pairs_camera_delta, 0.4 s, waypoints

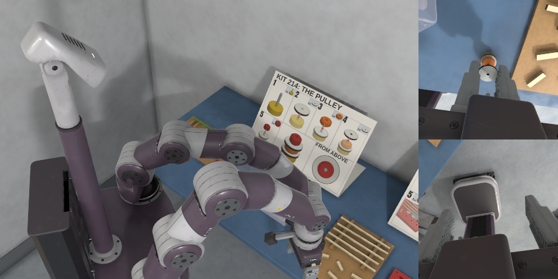R 233 326 1215, 0 71 70, 23 68 -69, 94. L 283 316 1486, 0 71 70, 74 48 -48, 24. Base. Camera 1319, 0 -71 -70

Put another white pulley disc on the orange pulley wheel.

R: position x=+0 y=+0 z=+0 rotation rx=-0.1 ry=+0.0 rz=+0.0 | L: position x=+0 y=+7 z=+7 grip=-24 | base forward=+0 left=+0 turn_left=+0.0
